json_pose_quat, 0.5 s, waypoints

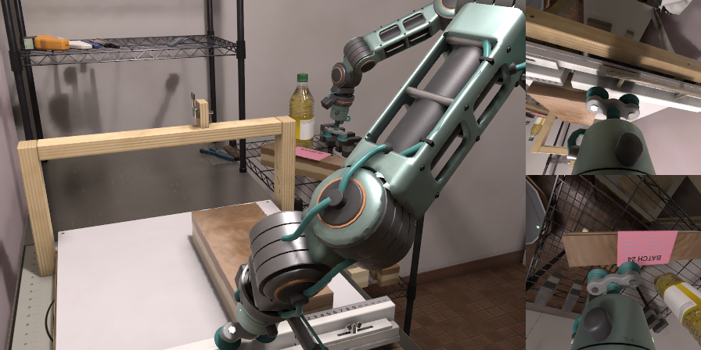R 679 -240 103, 14 0 -99, 98 14 14, 40. L 395 682 136, 45 -28 -85, 59 80 5, 40. Camera 119 1100 537, 48 -80 -36, -86 -52 0
{"right": {"position": [0.679, -0.240, 0.103], "rotation": [0.051, 0.655, 0.752, 0.047], "gripper": 0.040}, "left": {"position": [0.395, 0.682, 0.136], "rotation": [0.267, 0.306, 0.911, -0.063], "gripper": 0.040}}

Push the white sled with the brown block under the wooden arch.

{"right": {"position": [0.644, -0.172, 0.130], "rotation": [-0.141, 0.772, 0.610, 0.106]}}
